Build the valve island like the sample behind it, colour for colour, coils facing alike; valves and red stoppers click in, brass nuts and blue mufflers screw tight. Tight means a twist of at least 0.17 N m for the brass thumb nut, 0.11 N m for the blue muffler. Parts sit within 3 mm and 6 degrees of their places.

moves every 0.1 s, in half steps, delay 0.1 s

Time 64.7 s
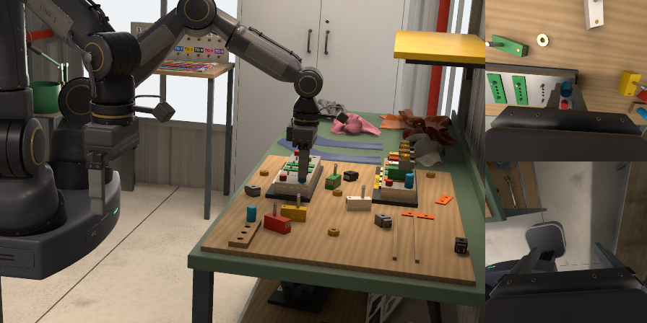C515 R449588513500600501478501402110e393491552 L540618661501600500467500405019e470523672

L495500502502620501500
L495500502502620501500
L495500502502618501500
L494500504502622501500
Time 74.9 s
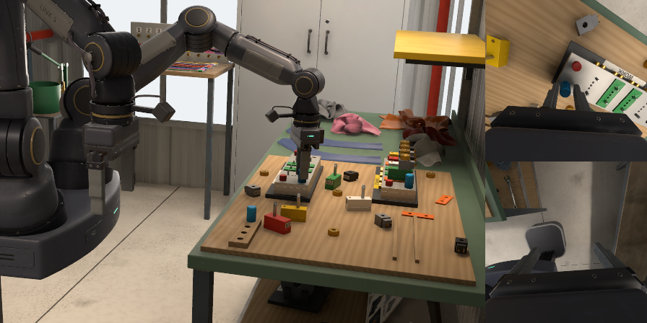C515 R449588513500600500478500402110e393491552 L539619662500600500476500597028e470533687

L498498499500382500500
L498498499500384500500
L498498499500382500500e499488484
L498496499500380500500
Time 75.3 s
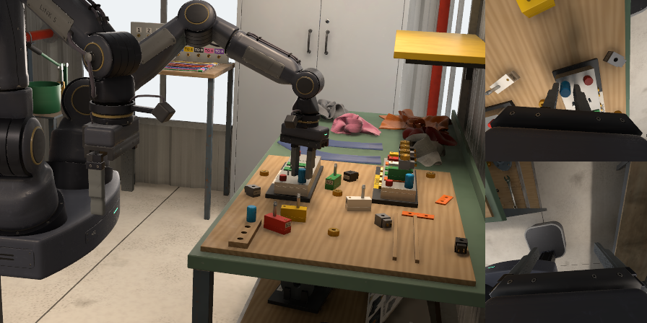C515 R449588513500600500478500402110e393491552 L539619662500600500412500547028e470530683

L497498501500382500500
L497498501500382500500
L498498499500382500500
L498498499500384500500
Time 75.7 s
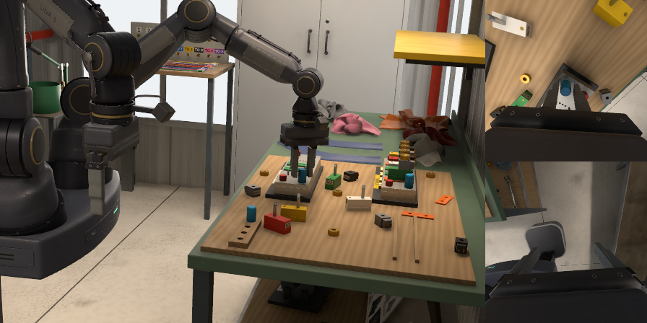C515 R449588513500600500478500402110e393491552 L539619662500600500407500464028e470527679

L498498499500380500500
L498498499500396500500
L498498499502418501500
L497498501502450501484
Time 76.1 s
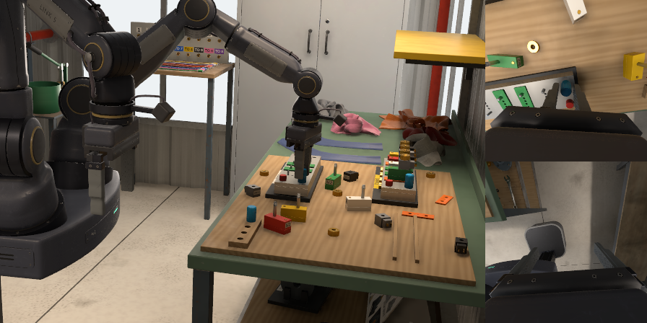C515 R449588513500600500478501402110e393491552 L539619662500600500459500409028e470524674

L497498501500476500500
hold
hold
hold
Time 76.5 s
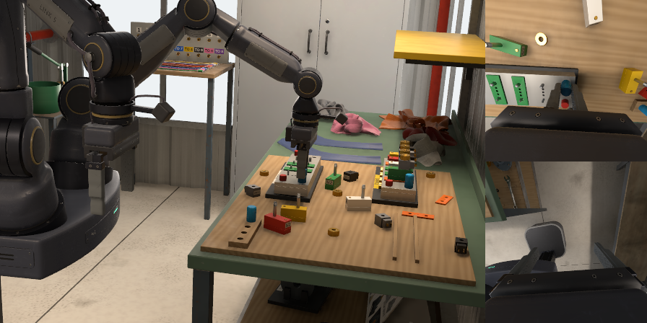C515 R449588513500600501478501402110e393491552 L539619662500600500475500403020e470523672

hold
L498500499500512500500
L498500499500534500504
L498500499500564500500
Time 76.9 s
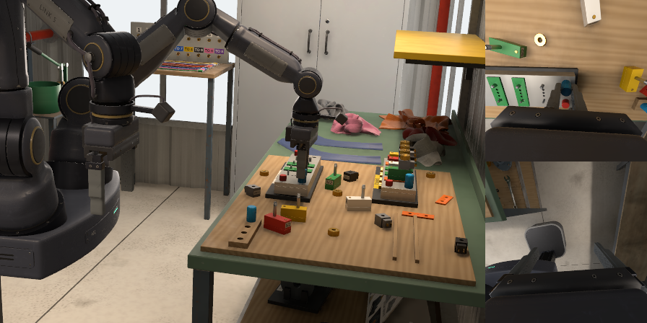C515 R449588513500600501478501402110e393491552 L539619662500600500469500405019e471524672

L498500499500594500500
L498500499500612500500e500516531
L498500499500620500500
L498500499500620500500
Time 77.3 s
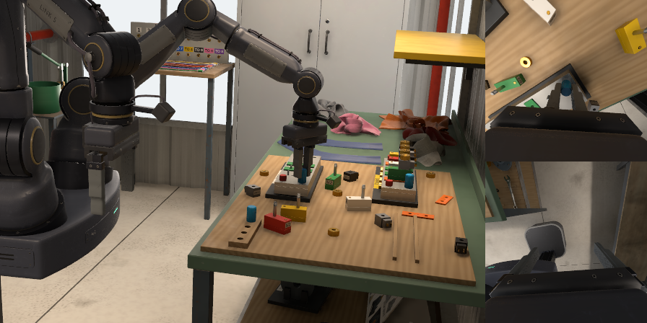C515 R449588513500600501478501402110e393491552 L539619662500600500416500446019e470525676

L496500498500616500500
L496500498500618500500
L496500498500622500500
L495500497500608500500
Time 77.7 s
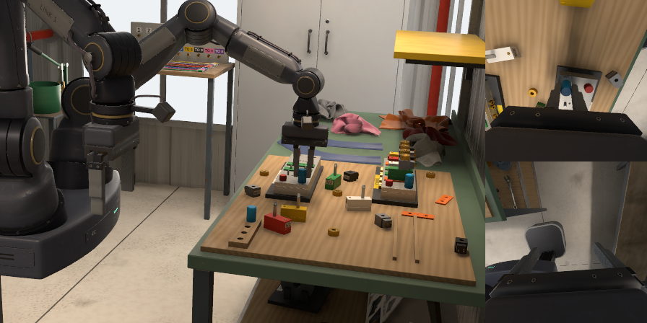C515 R449588513500600501478501402110e393491552 L540619662500600500404500527020e470528682

L494500499500582500500
L494500499499554502500
L496500500499526502500
hold
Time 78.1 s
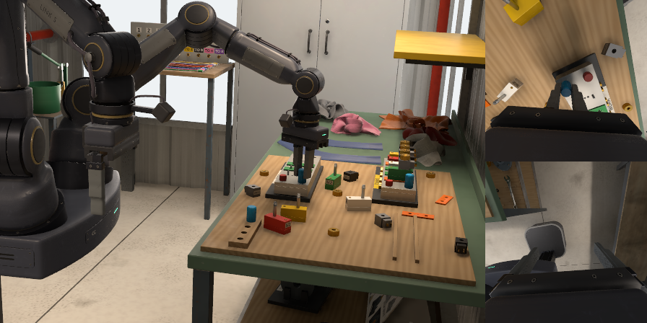C515 R449588513500600501478501402110e393491552 L540619661500600500429500570020e470530685

hold
L496500500500522500500
L496500500500546500500
L496500500502576501500
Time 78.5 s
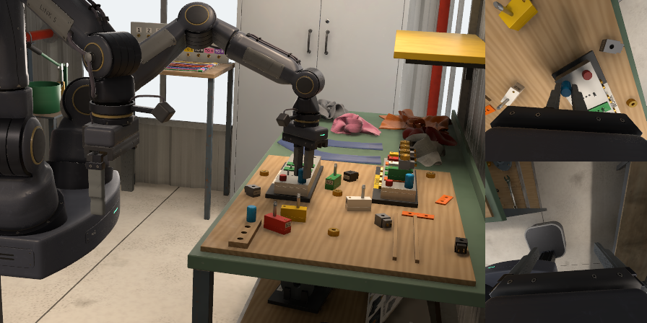C515 R449588513500600500478501402110e393491552 L540619661500600500434500575020e470531685

L496500503500594500500
L496498503500588500500
L497498501500568500500
L497498501500544500500
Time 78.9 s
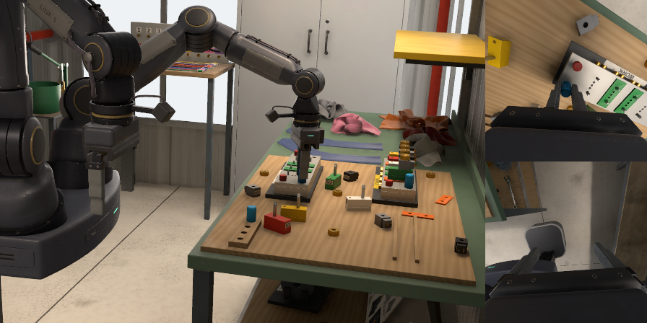C515 R449588513500600501478501402110e393491552 L539619661500600500491500600020e470533687

L497498501500528500500
L497498501501514498500
hold
hold
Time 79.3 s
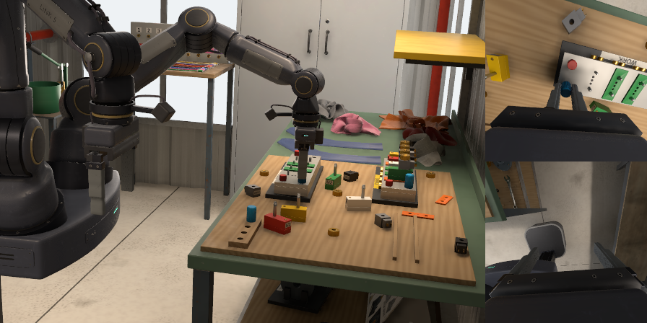C515 R449588513500600501478501402110e393491552 L539619661500600500507500600019e470534688

L497498501500502500510
L497498501500502500509
hold
hold
L498498499500500500500
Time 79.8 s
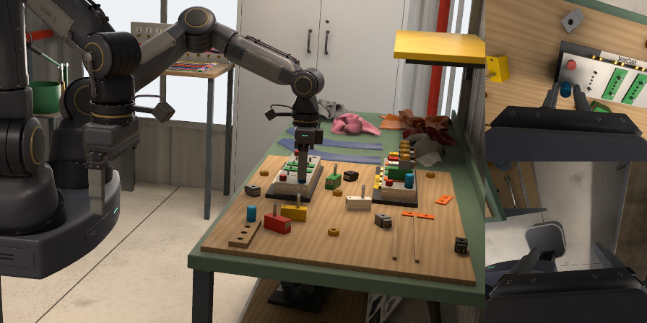C515 R449588513500600501478501402110e393491552 L539619662500600500508500600029e470534689

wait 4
L498488499
L498472499
L498446495
L495428488e487478495
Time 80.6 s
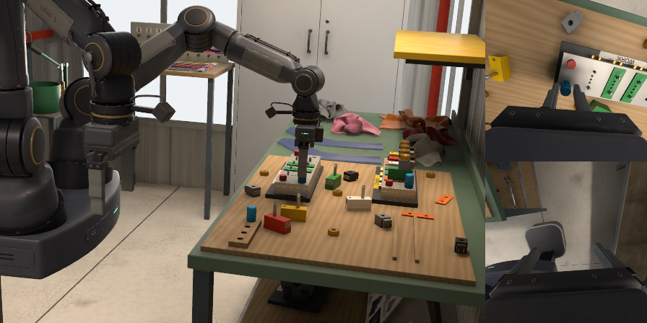C515 R449588513500600500478501402110e393491552 L539618662500600500508500600028e470533688

L490430475500502500500
L487444464500504500509
L482472446500506500500
L475494429500508500500
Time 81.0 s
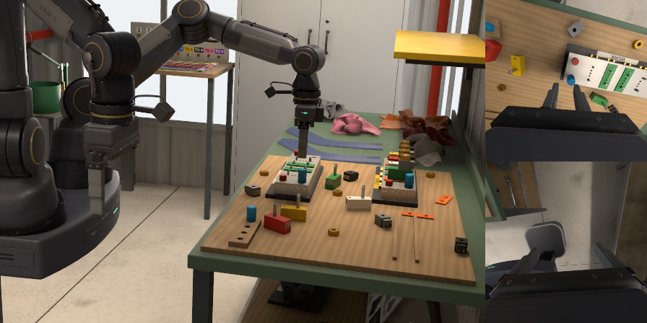C515 R449588513500600500478501402110e393491552 L538603657500600500509500600028e467528687

L467510405500516500500
L463516387500524500500
L459518369500538500500
L457518368500548500500
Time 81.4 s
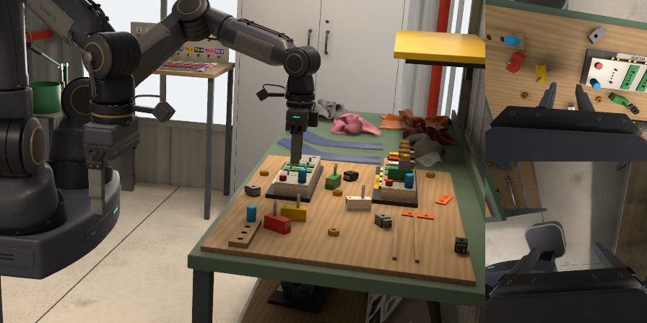C515 R449588513500600500478500402110e393491552 L532604639500600500520500598037e469526681

L460516379500552500500
L465516392500552500500
L473518417500544500500
L480522443500532500500
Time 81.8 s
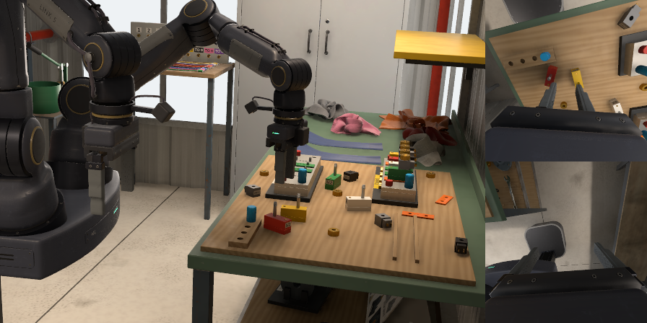C515 R449588513500600500478501402110e393491552 L525608613500600501553499585037e475528670

L489528470498518499500e520524488
L493532487497508501500
L498524499
hold
